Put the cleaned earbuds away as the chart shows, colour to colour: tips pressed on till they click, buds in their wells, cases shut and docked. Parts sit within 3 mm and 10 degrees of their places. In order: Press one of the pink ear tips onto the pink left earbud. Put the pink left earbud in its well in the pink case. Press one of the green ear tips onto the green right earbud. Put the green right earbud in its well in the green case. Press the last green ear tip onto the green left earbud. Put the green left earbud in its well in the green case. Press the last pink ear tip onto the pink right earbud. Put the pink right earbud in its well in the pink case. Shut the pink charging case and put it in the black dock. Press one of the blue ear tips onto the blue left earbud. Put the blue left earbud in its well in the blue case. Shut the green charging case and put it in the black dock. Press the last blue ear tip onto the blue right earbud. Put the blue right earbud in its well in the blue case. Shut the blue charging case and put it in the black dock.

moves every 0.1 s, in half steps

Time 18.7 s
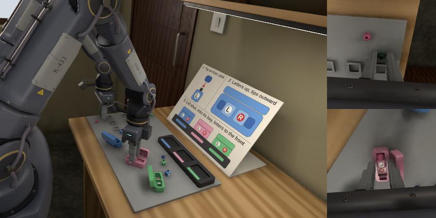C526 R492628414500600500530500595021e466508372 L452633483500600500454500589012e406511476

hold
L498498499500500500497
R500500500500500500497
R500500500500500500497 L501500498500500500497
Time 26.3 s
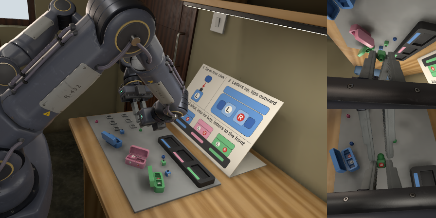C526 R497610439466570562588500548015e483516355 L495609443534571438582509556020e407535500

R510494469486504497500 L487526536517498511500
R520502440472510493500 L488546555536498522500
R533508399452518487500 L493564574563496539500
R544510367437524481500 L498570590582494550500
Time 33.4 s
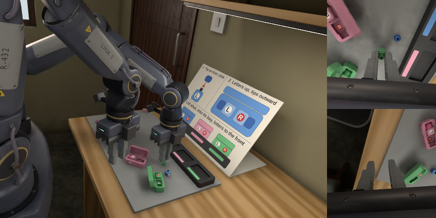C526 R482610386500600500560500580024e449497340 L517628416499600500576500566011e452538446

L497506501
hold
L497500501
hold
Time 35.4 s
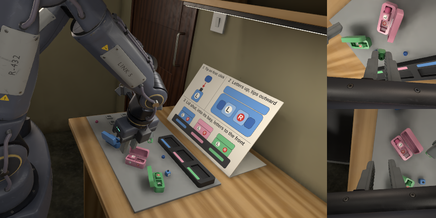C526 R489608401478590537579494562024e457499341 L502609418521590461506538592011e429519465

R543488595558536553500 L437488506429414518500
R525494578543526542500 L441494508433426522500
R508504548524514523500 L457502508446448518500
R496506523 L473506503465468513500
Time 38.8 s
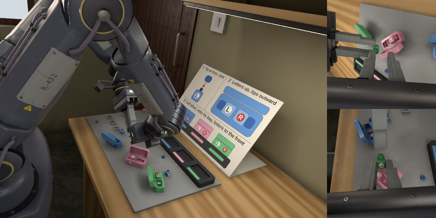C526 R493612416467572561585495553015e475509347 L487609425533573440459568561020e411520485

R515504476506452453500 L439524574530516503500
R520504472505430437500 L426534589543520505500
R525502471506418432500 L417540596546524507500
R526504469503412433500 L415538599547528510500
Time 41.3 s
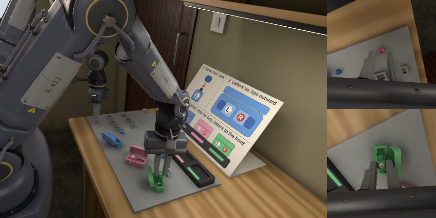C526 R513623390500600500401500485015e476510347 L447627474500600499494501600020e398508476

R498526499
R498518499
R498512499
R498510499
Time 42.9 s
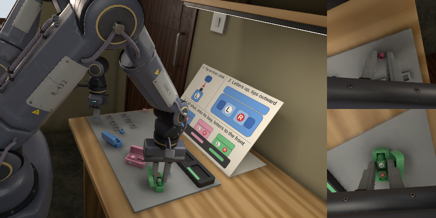C526 R513628390500600500401500485019e479512349 L448633474499600500494500600012e403510477

hold
L498498499500500500497
hold
hold
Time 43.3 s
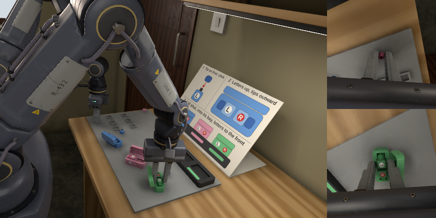C526 R513628390500600500401500485021e479512349 L448633474500600500494500600011e403510477

R498494499 L498496499500500500497
R498474499 L503476502
R498448499 L511456509500502500500
R496420503501500498497 L538452530500508500500
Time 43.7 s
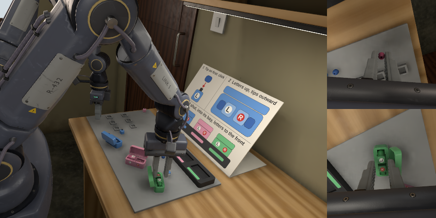C526 R513621390500600500401500485021e477510347 L449627475500600500495500600011e400508476

R490410510500500500503 L568462554500512500500
R476434535 L593480572500516500500
R460470560 L604494580501518498500
R445492579 L609500583501520498500
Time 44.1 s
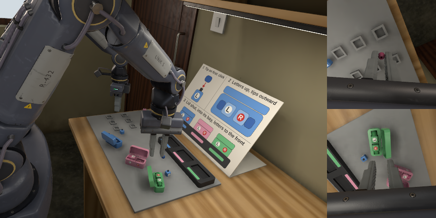C526 R508610399500600500401500485024e470506346 L469624490500600500507500600011e407514481

R437496589 L611500584501520498500
R434498589 L608498582501518498500
R439500585 L602498580501518498500
R452500567 L581500563503514499500
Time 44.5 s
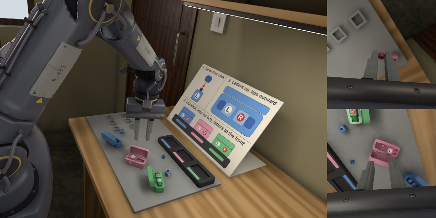C526 R495610417500600499401500485024e470506356 L491624507500600500520500598011e421529487

R465500547 L556500543503510499500
R481498522 L527498517
L509498505
L500498500
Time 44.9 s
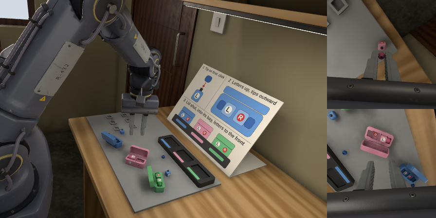C526 R492610422500600500401500485024e469507361 L496624510500600500523500597011e427536488

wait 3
R499500497 L499498497
L501498498
hold
hold
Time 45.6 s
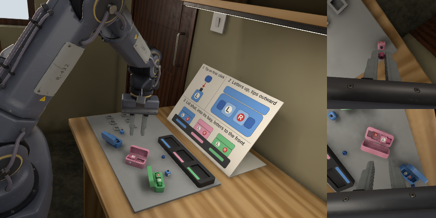C526 R492610421500600500401500485024e469507361 L496624511500600501523499597011e427536488

hold
L492508498500500500494
L488518500500500500494
L490520501500500500494
L496514500
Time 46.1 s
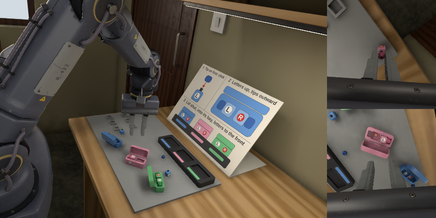C526 R492610421500600500401500485024e469507361 L495627511500600501523499597011e427536488

L498510499
L498510499
hold
hold
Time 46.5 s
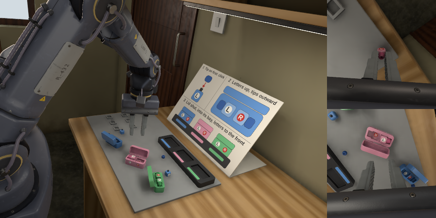C526 R492610421500600500401500485024e469507361 L495629511500600501523499597011e427537489

R501500498
hold
L497506498
R498498499 L497512498
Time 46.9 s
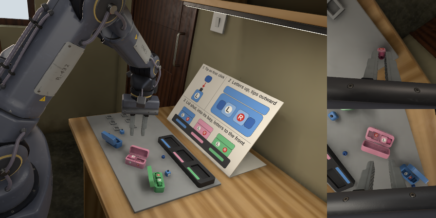C526 R492610421500600500401500485024e470507361 L495629511500600501523499597011e427537489

L497516498
L495518497
L495518497
hold
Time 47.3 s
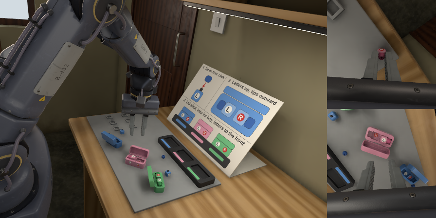C526 R492610421500600500401500485024e470507361 L495629511501600501523499597011e427537489

L497504498
R499498502504500500500 L499490497
R497496519519498503500 L498466495497496501500
R493492542536496509500 L498442487496488500500
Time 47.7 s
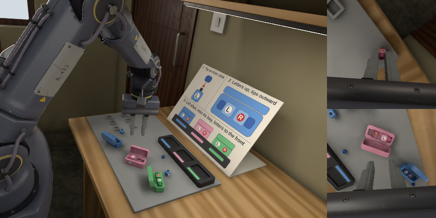C526 R492610423499600505401500485024e470507359 L495627511500600500522500598011e427536488

R487488577565492515500 L495420463486464497500
R486484604585490520500 L492414436474438497500e468458491
R487484610589492517500 L487434415464416503500e468466496
R491488595573494513500 L486470405458406509500
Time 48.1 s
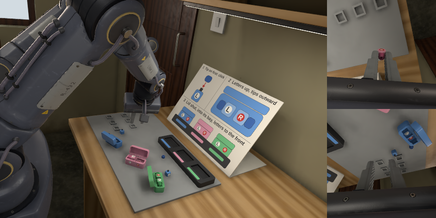C526 R490608442487584552402498478024e481513349 L493612499504599485483515597011e420528487

R493498567546496507500 L486490401453400515500
R494504540523500504500 L485494398449398522500
R493504517509500500500 L485494400449404531500
L484494397447404537500
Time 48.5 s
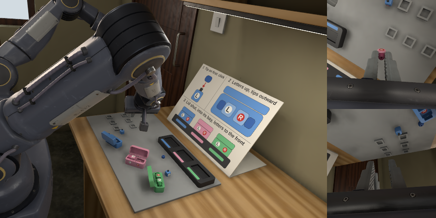C526 R489608452483571569403500476024e490522347 L491611479509590458423534554011e416524486

L485492398446410543500
L486494405447418546500
L489494425455438539500
L491496447467456530500
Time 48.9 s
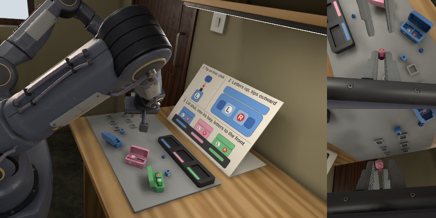C526 R489608452483570569403500476024e491523346 L488610460515574435401513493011e415522485

L496496475484478516500
L497498489
hold
hold
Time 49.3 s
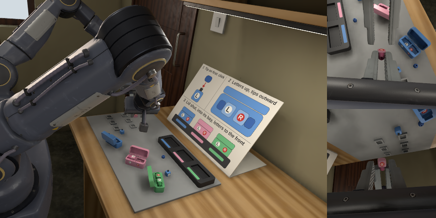C526 R489608452483570569403500476024e491523346 L487609457516571431402505482011e415522485

R495506509 L498498499500500500504
R493512517
R492514518
R496510511500500500494
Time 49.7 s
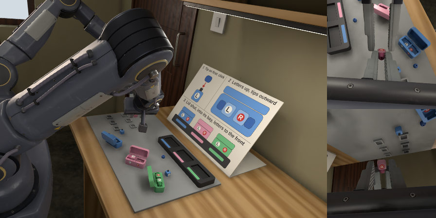C526 R488610454483570569403500476024e492524349 L487609457516571431402505482011e415522485

R497506505
hold
R498498499500500500494
R498498499500500500494
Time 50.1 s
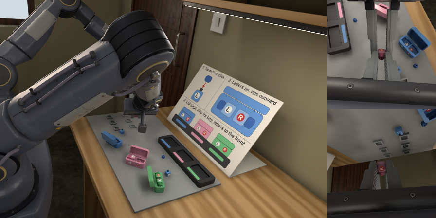C526 R488611455483570569403500476016e492525351 L487609457516571431402505482011e415522485

R498498499500500500494 L498500499
hold
R498498499500500500494
L498500499500500500510
L498500499500500500508
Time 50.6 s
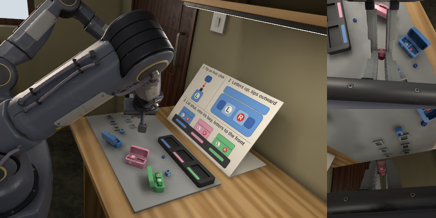C526 R488611455483571569403500476015e492525351 L487609457516571431402505482013e415522485

hold
hold
R499500497 L498496499
R500502496 L496488507
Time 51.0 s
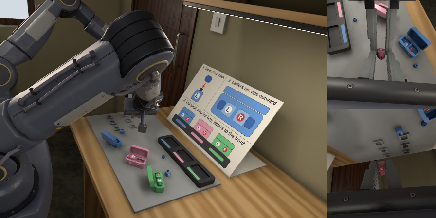C526 R488611455483571569403500476015e492525351 L487609457516571431402505482019e415522485

R499502493499502502500 L495482518503502499500
R501504482490514510500 L491482525511510492500
R507506467479530521500 L485486524525524484500
R510506449464552535500 L479496518544546474500
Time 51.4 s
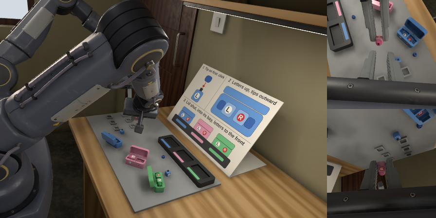C526 R489613450485575564401488491015e489521351 L485606462514577438401514495019e412520484

R514506434453574547500 L476508514558564470500
R516504426448590549500 L475512511564576471500
R518502423446596543500 L475512511564582476500
R519502421446602539500 L475510511563586485500
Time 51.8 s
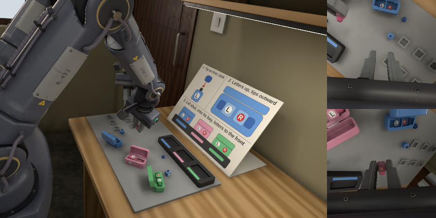C526 R492614435491590542426466558015e473509358 L480609465506596472419522555019e410513476

R519502421449604531500 L477508512557582495500
R519502421451608523500 L483504511546568500500
R517502420453610515500 L486502508530548503500
R516506426458604506500 L492500502517524503500
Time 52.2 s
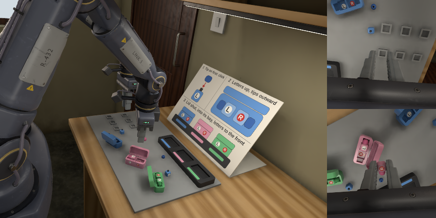C526 R496614419497599514494486599015e460503367 L477610467500600499451501587019e411509470

R514510437463590500500 L497500501
R509518459476558498500
R504526477488530498500
R500520491
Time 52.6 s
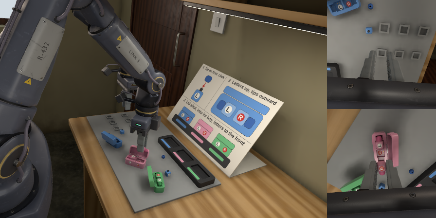C526 R497618412500600500530500595015e454504376 L477610468500600500452500588019e411509469

R500508496498502499500
R498500499
hold
hold
hold
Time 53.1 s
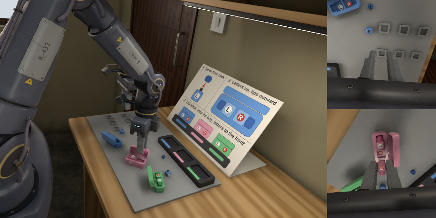C526 R498619412500600500530500595015e454505377 L477610467500600500452500588019e411509469

R490510501
R485522503
R486530501
R493530501
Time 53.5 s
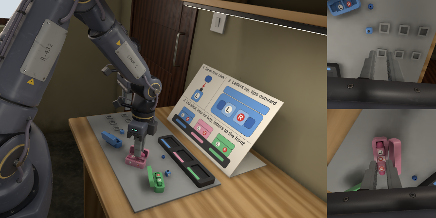C526 R495624413500600499530500595015e455506379 L477610467500600500452500588019e411509469

R497528498
R498518499
R500512500
R500508500
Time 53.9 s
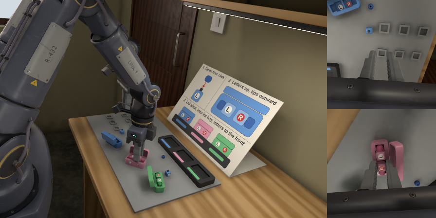C526 R495627413500600500530500595015e457508381 L477610467500600500452500588019e411509469

hold
hold
R498500499
hold
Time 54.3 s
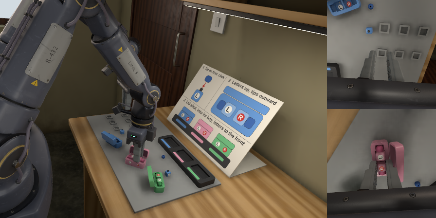C526 R495628413500600500530500595015e457508382 L477610467500600500452500588019e411509469

R498500499500500500510
R499498497500500500504
hold
hold
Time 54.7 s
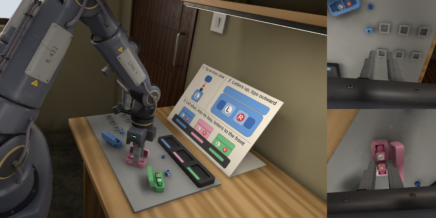C526 R495628413500600500530500595019e457508382 L477610467500600500452500588019e411509469

R498500499
hold
R498496499
R498474499
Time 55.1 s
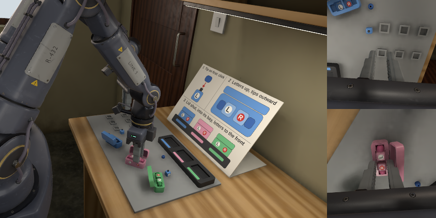C526 R495628413500600500530500595019e457508382 L477610467500600500452500588019e411509469

R500450500
R504440505
R509448509
R511476513
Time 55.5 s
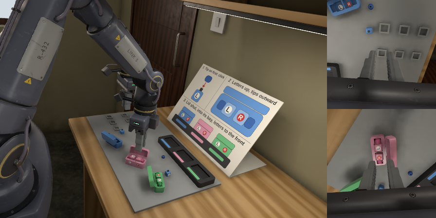C526 R497617414500600500530500595019e453505377 L477610467500600500452500588019e411509469

R511502513
hold
hold
hold
